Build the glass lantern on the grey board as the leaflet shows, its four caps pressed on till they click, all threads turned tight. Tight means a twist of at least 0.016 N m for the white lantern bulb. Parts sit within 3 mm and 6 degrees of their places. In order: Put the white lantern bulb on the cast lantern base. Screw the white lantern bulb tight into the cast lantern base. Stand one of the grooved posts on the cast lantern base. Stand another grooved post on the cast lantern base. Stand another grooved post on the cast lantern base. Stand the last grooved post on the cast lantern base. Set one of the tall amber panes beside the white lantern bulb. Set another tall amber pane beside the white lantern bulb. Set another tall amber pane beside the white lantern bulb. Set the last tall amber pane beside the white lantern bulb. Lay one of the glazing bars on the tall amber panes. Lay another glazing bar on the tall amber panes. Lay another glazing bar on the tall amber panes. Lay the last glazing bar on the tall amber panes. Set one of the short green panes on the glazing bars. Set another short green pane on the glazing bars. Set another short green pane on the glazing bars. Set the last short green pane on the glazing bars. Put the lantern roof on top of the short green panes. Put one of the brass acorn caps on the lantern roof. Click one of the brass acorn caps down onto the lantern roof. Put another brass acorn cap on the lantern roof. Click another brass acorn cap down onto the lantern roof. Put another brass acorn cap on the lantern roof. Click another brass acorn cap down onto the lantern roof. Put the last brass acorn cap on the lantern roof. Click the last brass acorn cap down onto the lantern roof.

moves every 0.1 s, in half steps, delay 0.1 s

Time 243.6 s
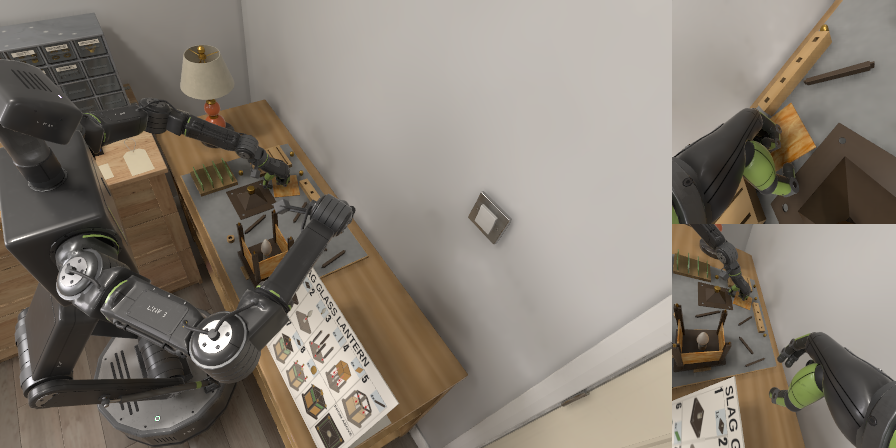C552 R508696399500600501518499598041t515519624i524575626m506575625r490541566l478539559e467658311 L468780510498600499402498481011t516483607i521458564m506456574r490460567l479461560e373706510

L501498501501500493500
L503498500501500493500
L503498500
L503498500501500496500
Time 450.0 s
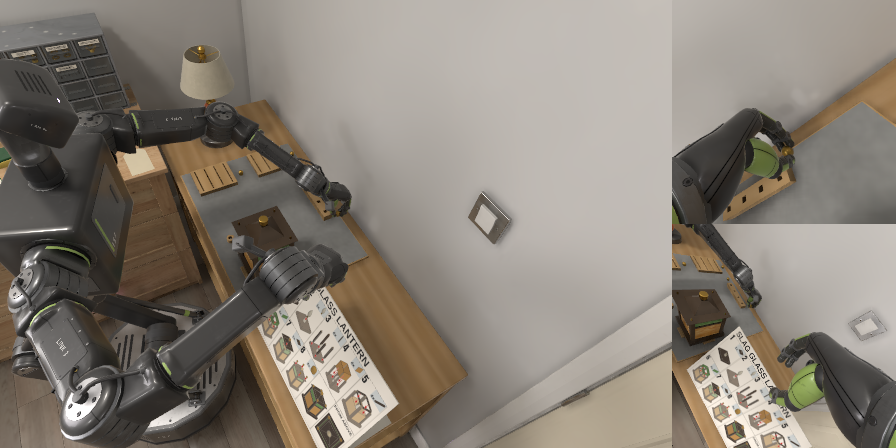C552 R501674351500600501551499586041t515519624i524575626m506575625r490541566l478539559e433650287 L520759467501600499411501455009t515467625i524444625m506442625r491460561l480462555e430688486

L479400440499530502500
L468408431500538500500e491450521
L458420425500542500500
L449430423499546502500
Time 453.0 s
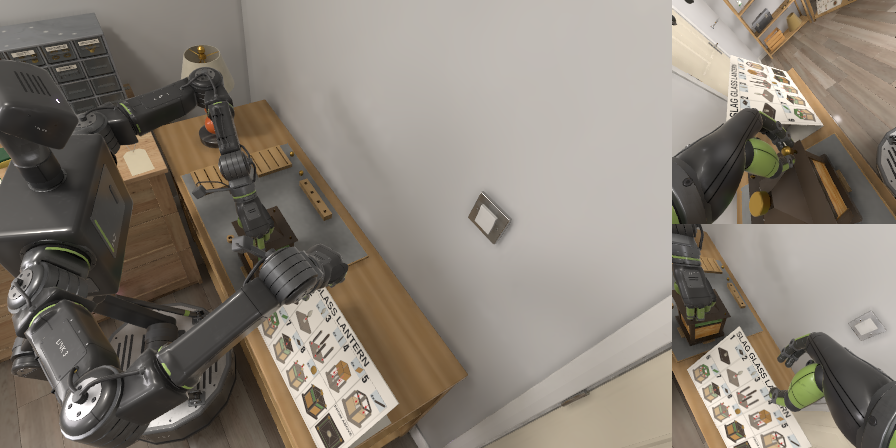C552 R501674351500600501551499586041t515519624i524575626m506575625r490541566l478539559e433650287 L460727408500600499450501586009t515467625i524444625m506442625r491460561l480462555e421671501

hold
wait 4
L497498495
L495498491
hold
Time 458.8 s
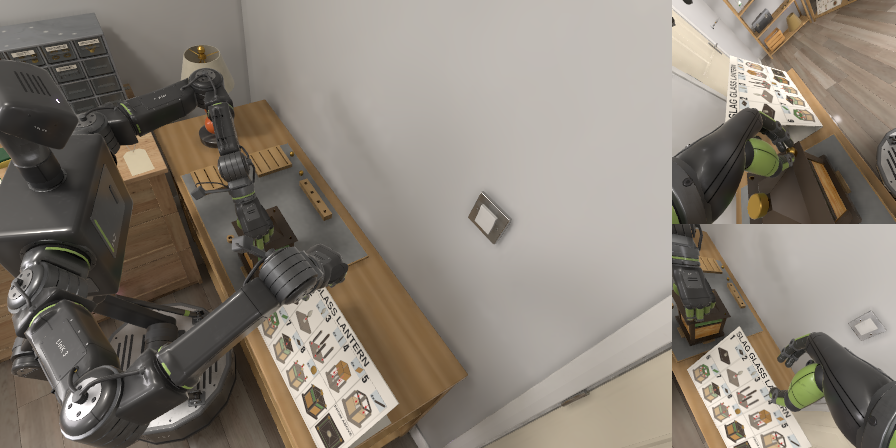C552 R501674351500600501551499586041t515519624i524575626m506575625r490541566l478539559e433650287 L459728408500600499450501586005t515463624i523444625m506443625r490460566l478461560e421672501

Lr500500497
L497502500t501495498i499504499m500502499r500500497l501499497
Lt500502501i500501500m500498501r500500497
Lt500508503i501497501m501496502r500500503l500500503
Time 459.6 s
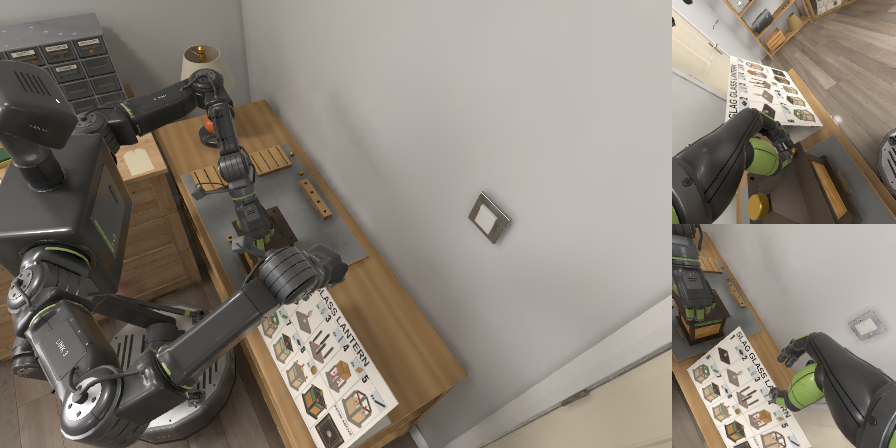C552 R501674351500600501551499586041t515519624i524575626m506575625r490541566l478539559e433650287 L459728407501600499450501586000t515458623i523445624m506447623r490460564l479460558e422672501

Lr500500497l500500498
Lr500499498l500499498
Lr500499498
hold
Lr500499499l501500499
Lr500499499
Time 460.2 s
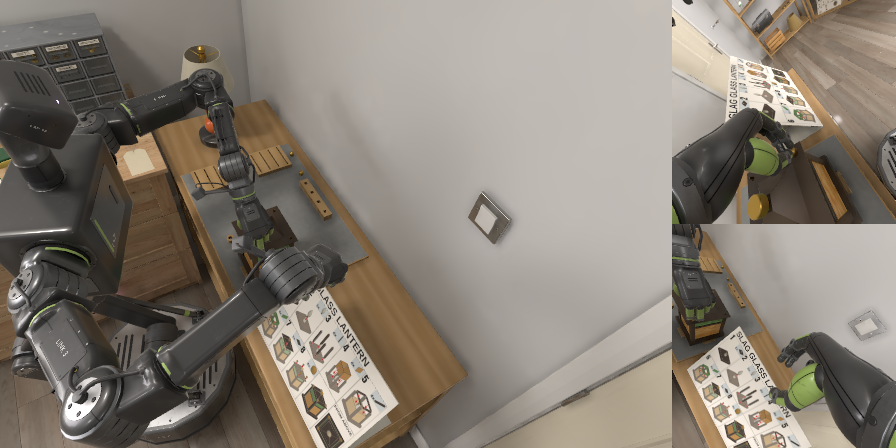C552 R501674351500600501551499586041t515519624i524575626m506575625r490541566l478539559e433650287 L459728407501600499450501586000t515458623i523446624m506447623r490459560l478460554e422672501

Ll500500499
Lr499500499
L496506502r499500499l500499499
L496510502
L496514502r500500499
L497514503
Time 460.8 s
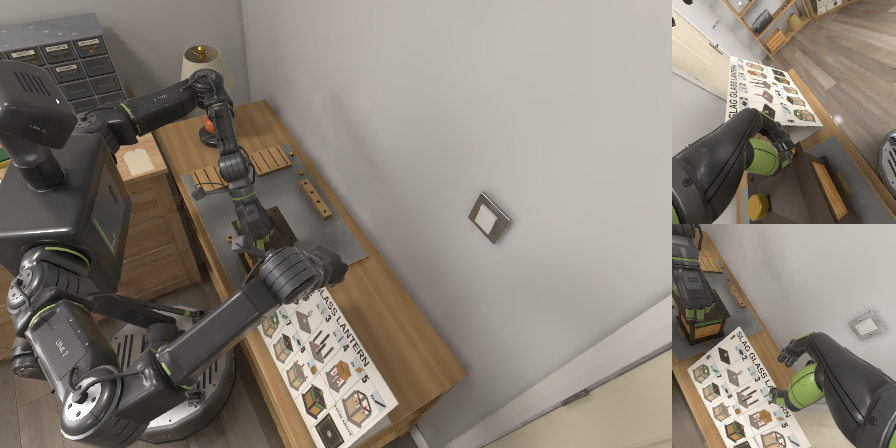C552 R501674351500600501551499586041t515519624i524575626m506575625r490541566l478539559e433650287 L459728407501600499450501586000t515459623i523446624m506448623r490458558l478459553e422672501

L496516505
L495516503
L495516503
L495518503
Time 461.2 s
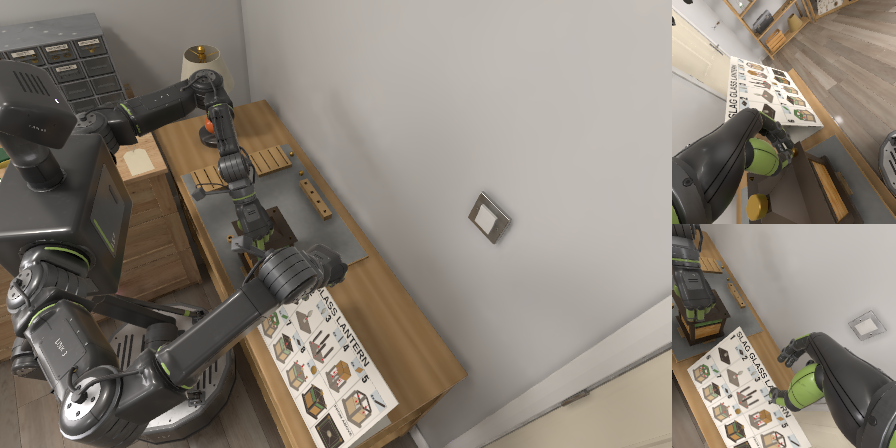C552 R501674351500600501551499586041t515519624i524575626m506575625r490541566l478539559e433650287 L460728407501600499450502586000t516458622i523445625m506448623r490458558l478459553e421673501

Lr500500501
Ll500501501
hold
hold
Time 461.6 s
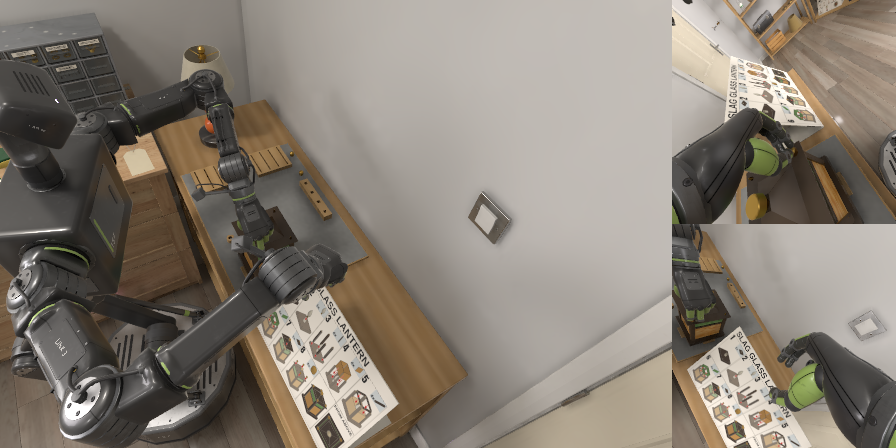C552 R501674351500600501551499586041t515519624i524575626m506575625r490541566l478539559e433650287 L460729407501600499450502586000t516458622i524445625m506448623r490458559l478459553e421673501

L496488502m500499501
L496476502t500499500i500501500m500500501
L497450500t500502500i500498500m500498499
L497432510500498500500t500513501i500488500m500488500r500500502l500500502
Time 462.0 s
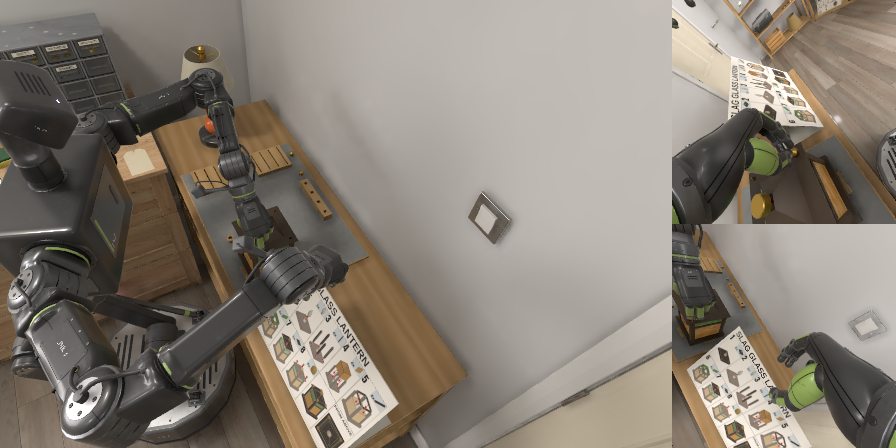C552 R501674351500600501551499586041t515519624i524575626m506575625r490541566l478539559e433650287 L459725408500600499450501586000t516458622i523445625m506447624r490458559l478460554e422671501

L499438540500484500500t499514502i500488501m500487502
L502458574500466500500t499512502m501489502e452474544
L507474600500454500500r500500502l500500502e436480554
L508484614500450500500t500503500i500499500
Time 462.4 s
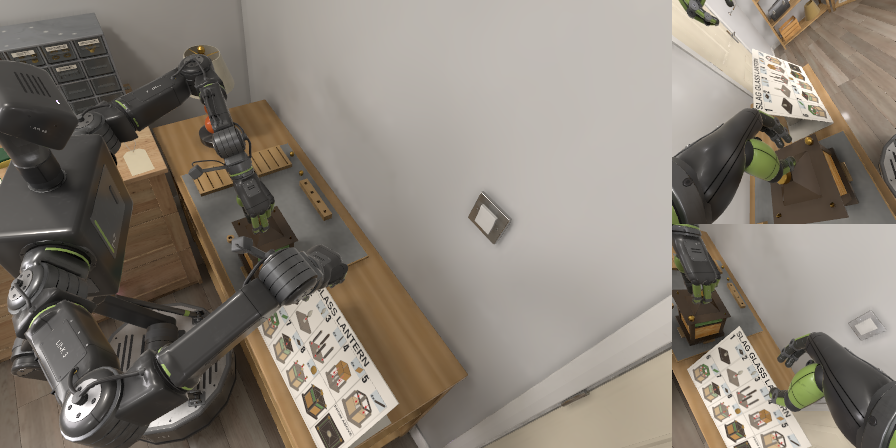C552 R501674351500600501551499586041t515519624i524575626m506575625r490541566l478539559e433650287 L460714419501600500435501576022t515471624i524434626m506434625r490458561l478460555e415665506

L509490620500448500500t500502500m500499500r500500502
L509494620500446500500r500500502l501500502
L509498617502446501500r500500502
L507502619502446501500e434504532
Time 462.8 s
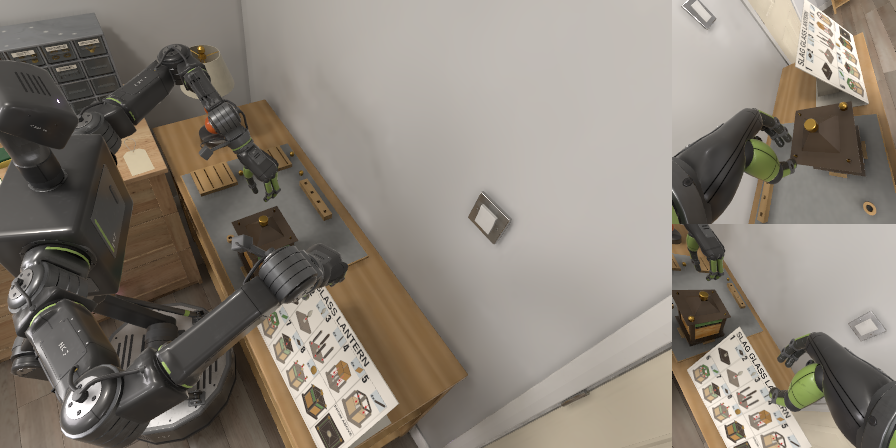C552 R501673351500600501551499586041t515519624i524575626m506575625r490541566l478539559e433650287 L463712445500600499410501544025t515473624i524433625m506433625r490458563l478460558e398666518

L509506617502448501500r500501501l500501501
L509508617502446501500r500501501
L509512617500446500500
L509514617501448498500r500501501l501500501
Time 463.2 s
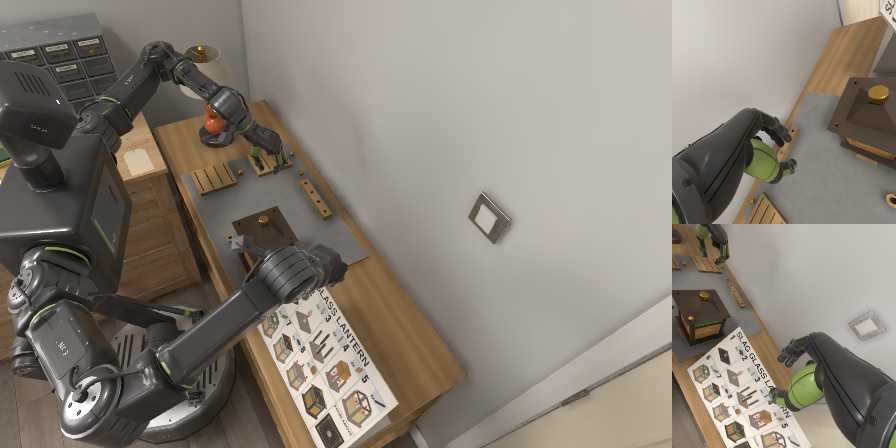C552 R501673351500600501551499586041t515519624i524575626m506575625r490541566l478539559e433650287 L465714471500600499400500504026t515474624i524433625m506433625r490459565l478461559e385668524

L507518616503448500500
L507520613503448500500e482502503
L508524614502448501500
L508526612502448501500
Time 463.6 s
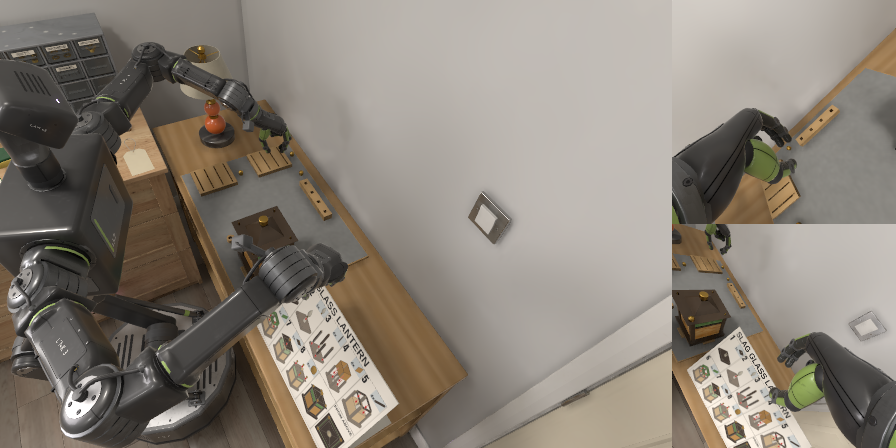C552 R501673351500600501551499586041t515519624i524575626m506575625r490541566l478539559e433650287 L468719497500600499407500464026t515474624i524433625m506433625r490460566l479461560e377670526

L508532612503448500500
L508534609501450498500
L508542609501450498500
L509548604503452500500
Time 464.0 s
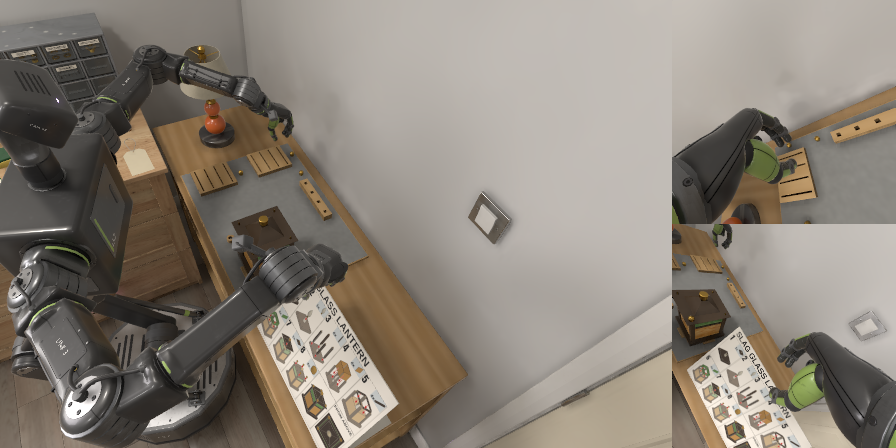C552 R501674351500600501551499586041t515519624i524575626m506575625r490541566l478539559e433650287 L470725519500600499424499435026t515474624i524433625m506433625r490460566l479461560e377672526

L508556599503454500500e536510490
L507564593503456500500e543512488
L508574583503462500500e548520485
L507584572501468498500
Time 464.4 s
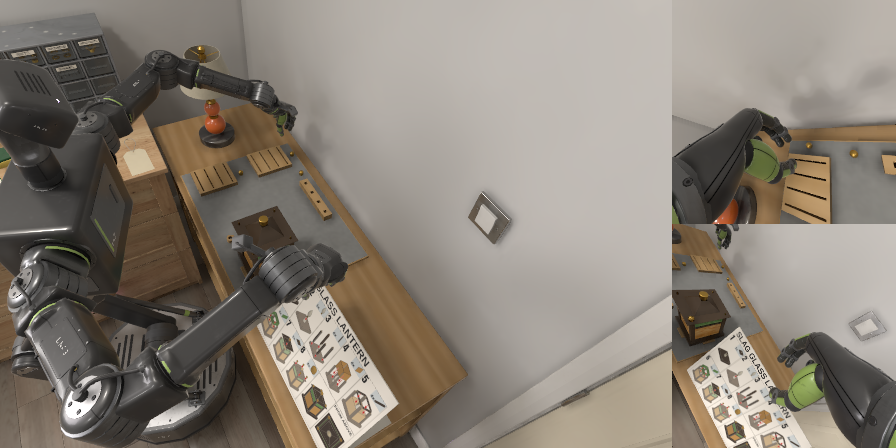C552 R501674351500600501551499586041t515519624i524575626m506575625r490541566l478539559e433650287 L472740544499600500456499410026t515474624i524433625m506433625r490460566l479461560e384675525

L505592555501474498500
L501594537503482500500
L502576517503490500500
L502550504
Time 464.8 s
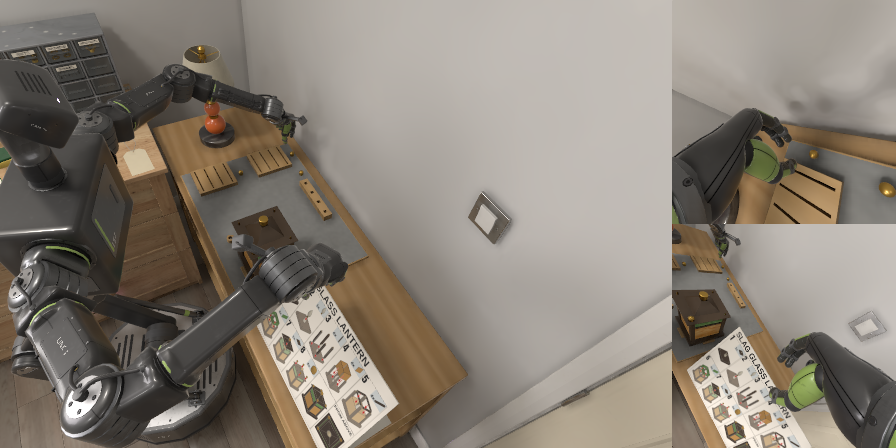C552 R501673351500600501551499586041t515519624i524575626m506575625r490541566l478539559e433650287 L473758556499600500472499404026t515474624i524433625m506433625r490460566l479461560e394683521

L500522497
hold
hold
hold
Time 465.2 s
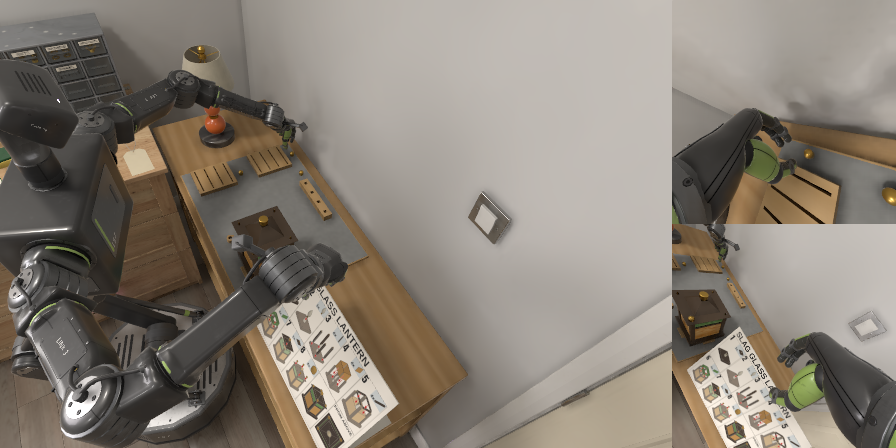C552 R501673351500600501551499586041t515519624i524575626m506575625r490541566l478539559e433650287 L473766556499600500473500404026t515474624i524433625m506433625r490460566l479461560e396686519

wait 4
L500496497
L499496494
hold
hold
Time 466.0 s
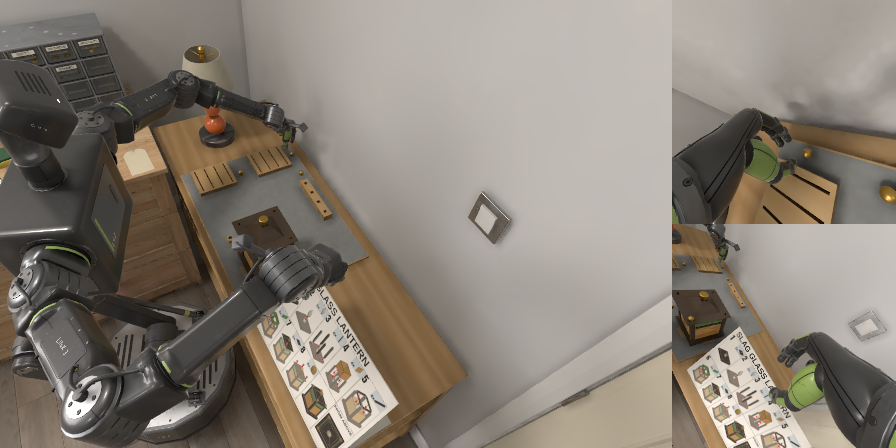C552 R501674351500600501551499586041t515519624i524575626m506575625r490541566l478539559e433650287 L473766556499600500473500404026t515474624i524433625m506433625r490460566l479461560e396686519

hold
L504504495498500499500
L512512489
L516520487500500497500
L516526487
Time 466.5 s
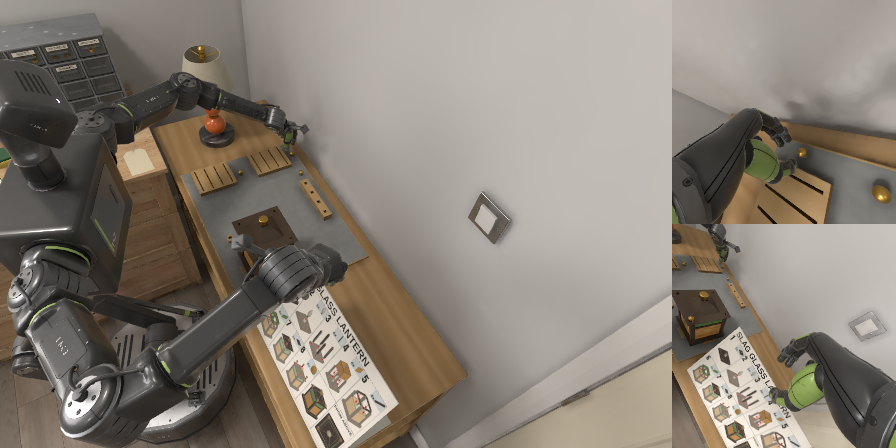C552 R501673351500600501551499586041t515519624i524575626m506575625r490541566l478539559e433650287 L475768554500600499473499404026t515474624i524433625m506433625r490460566l479461560e398687518

L508526491e524514486
L502524494e517510488
L498518499
L498516499
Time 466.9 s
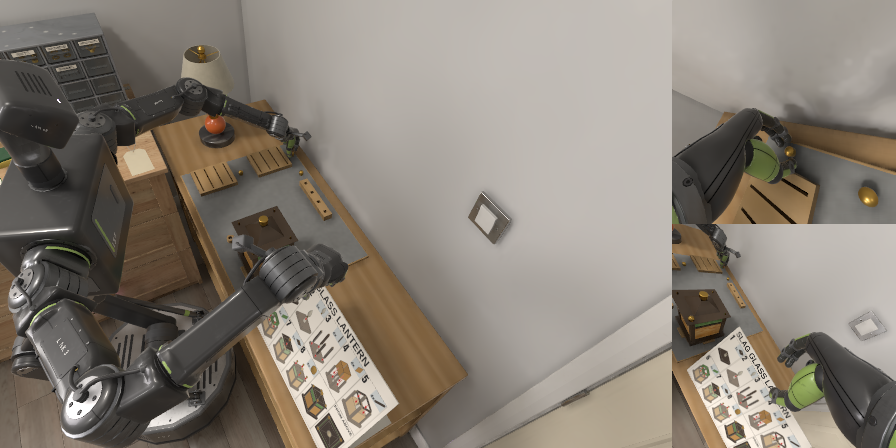C552 R501674351500600501551499586041t515519624i524575626m506575625r490541566l478539559e433650287 L477774553501600499473500404026t515474624i524433625m506433625r490460566l479461560e402690516

L497508500
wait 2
L498498499
L498500499
L498502499
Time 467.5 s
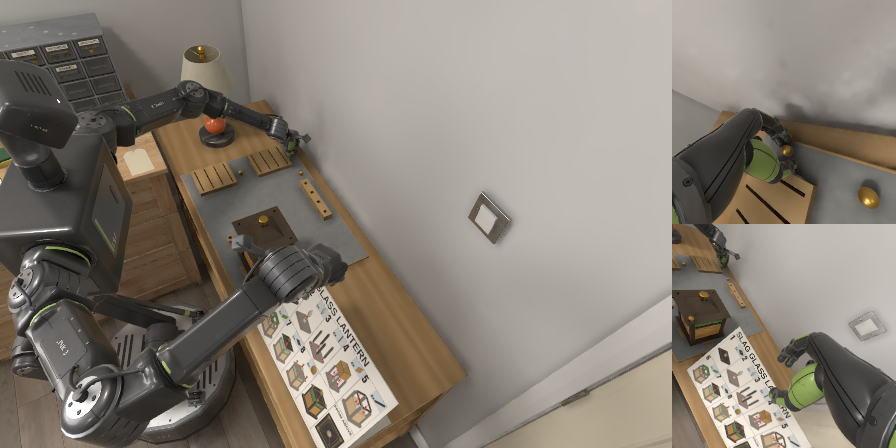C552 R501673351500600501551499586041t515519624i524575626m506575625r490541566l478539559e433650287 L477776553501600500473500404026t515474624i524433625m506433625r490460566l479461560e402692515

L498498499
hold
hold
hold
hold
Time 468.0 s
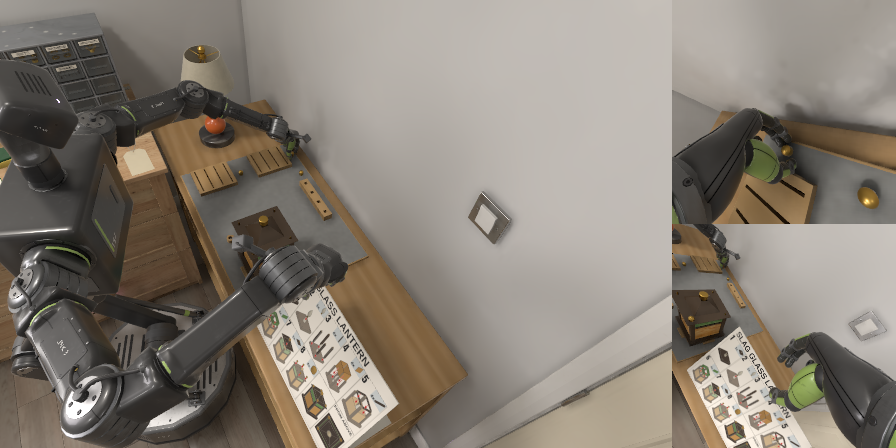C552 R501674351500600501551499586041t515519624i524575626m506575625r490541566l478539559e433650287 L477776553501600499473500404026t515474624i524433625m506433625r490460566l479461560e402692515

hold
L498496499t501496500i500505500m500505500
hold
L498496499t500495500i500505500m500505500
Lt500496500i500506500m500505500
Lt500496500i500505500m500505500
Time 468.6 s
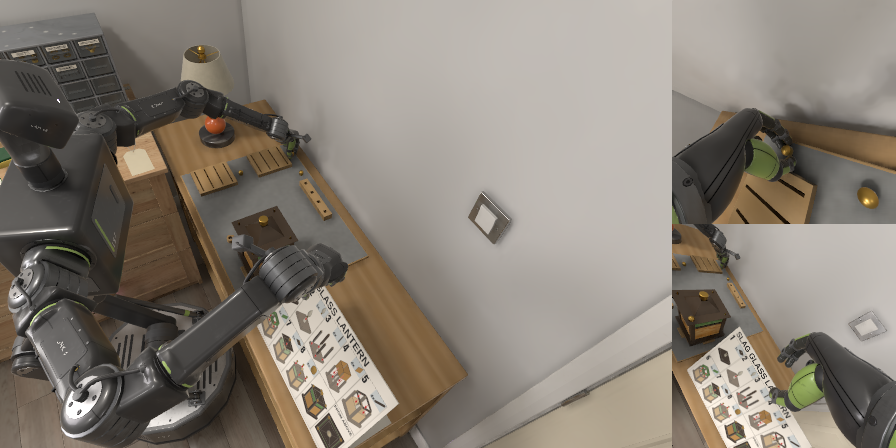C552 R501674351500600501551499586041t515519624i524575626m506575625r490541566l478539559e433650287 L477776553501600499473500404016t515469624i524438626m506438625r490460566l479461560e402692515

Lt500496500i500506500m500505500
Lt500501500m500501500
Lt500495499i499503499m500502499l500500499
Lt501489497i499504498m500504498r500500497l500500497
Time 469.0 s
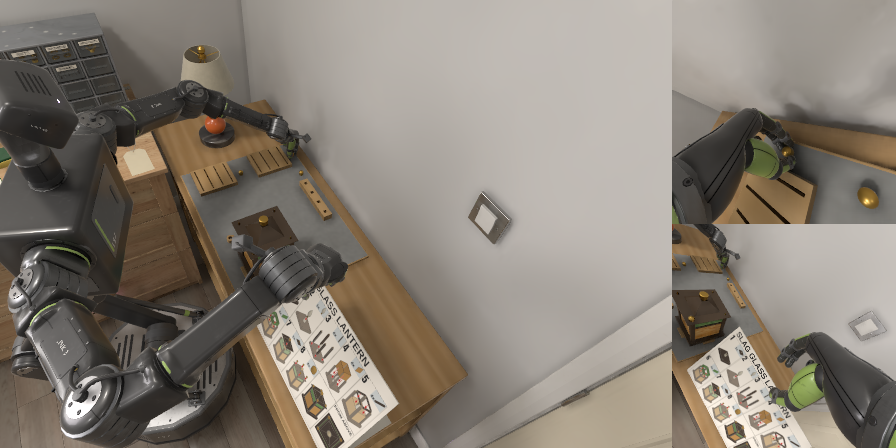C552 R501673351500600501551499586041t515519624i524575626m506575625r490541566l478539559e433650287 L477776553501600500473500404012t515469625i524443626m506441626r490460566l479461560e402692515

Lt501486496i499504498m500505498
Lt501490497m500504498r500500497
Lt501490497i499506498m499506498r500500497l501499498
Lt501490497l501499498
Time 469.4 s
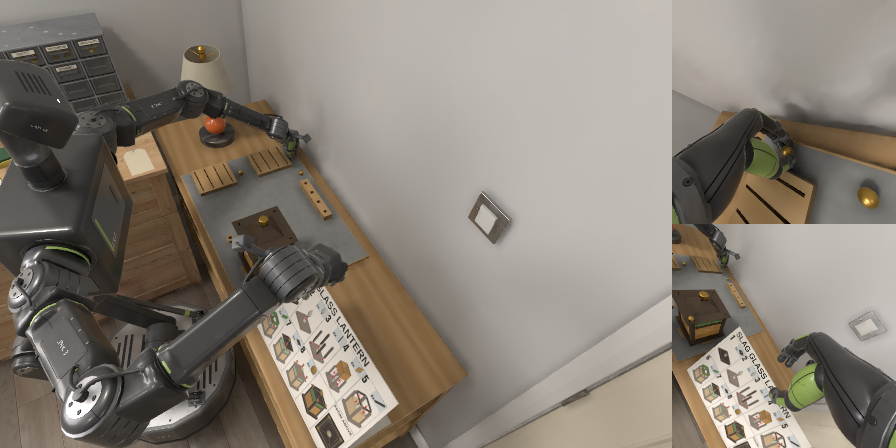C552 R501673351500600501551499586041t515519624i524575626m506575625r490541566l478539559e433650287 L477776553501600500473500404009t515466624i524442626m507441625r490460563l479461557e402692515

Lr500500497l501499498
Lt501489497l501502499
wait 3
Lr500499499
hold
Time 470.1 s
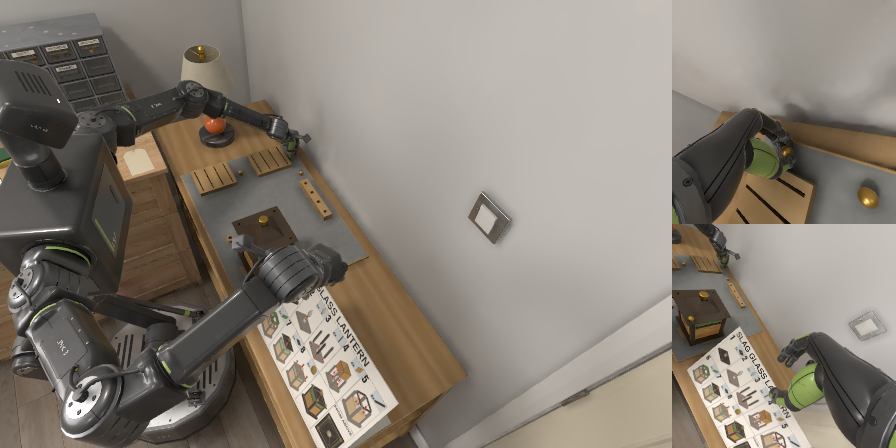C552 R501674351500600501551499586041t515519624i524575626m506575625r490541566l478539559e433650287 L477776553501600500473500404009t515466624i524443626m506442626r490459559l479462555e402692515

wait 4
L497480497
L498460496
L497432488498506499500
L500412472498512499500
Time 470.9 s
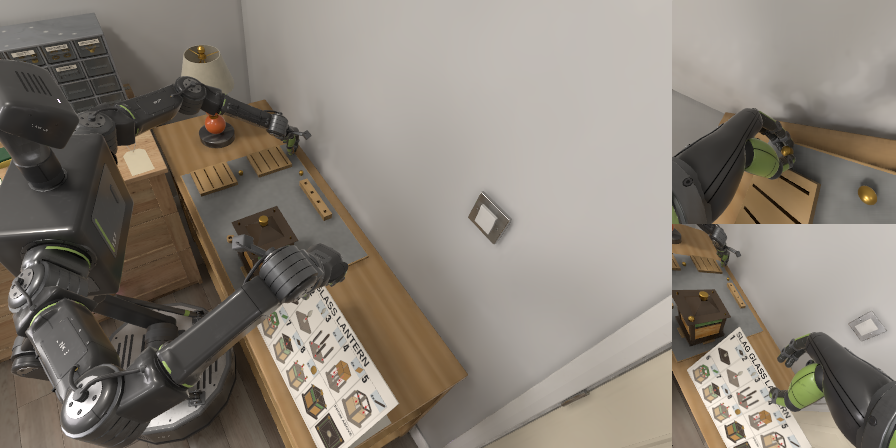C552 R501674351500600501551499586041t515519624i524575626m506575625r490541566l478539559e433650287 L477770552501600499472500404009t515466624i524443625m506442626r490459559l479462555e401690516

L501404454500520500500
L503410436500530500500m500505498
L503420420500536500500e469462516
L504430408499540502500
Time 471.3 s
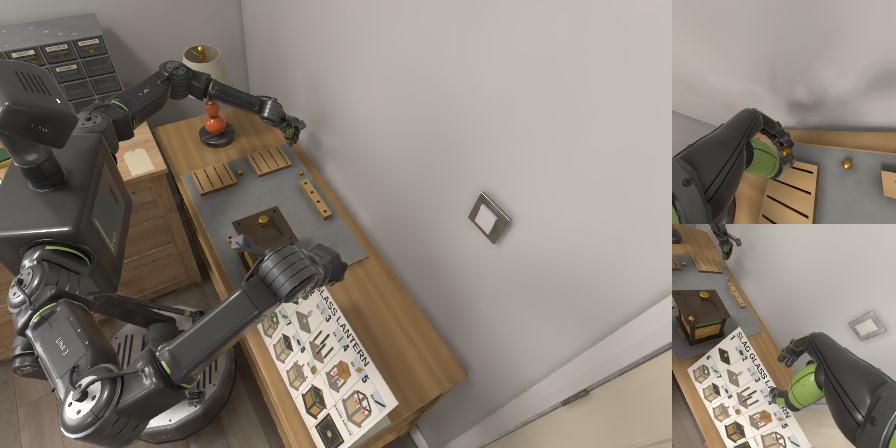C552 R501673351500600501551499586041t515519624i524575626m506575625r490541566l478539559e433650287 L477753543502600499458500409008t516466624i524444625m506441626r490459559l480462555e392681522

L505440404499544502500
L503450400499546502500
L504454396500546500500
L505460394500548500500e503484497
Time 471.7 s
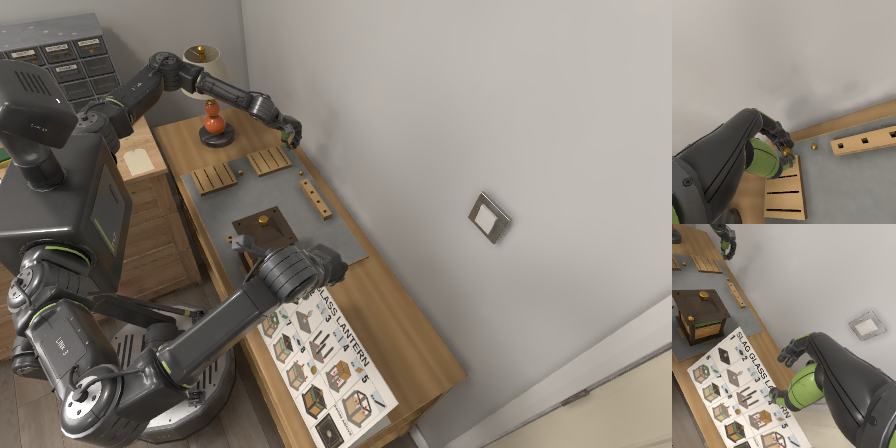C552 R501674351500600501551499586041t515519624i524575626m506575625r490541566l478539559e433650287 L478738519501600499428500431008t516466624i524444625m506441626r490459559l480462555e387676524

L505464394499548502500
L505468391499548502500
L505472388500550500500
L505476388498552499500
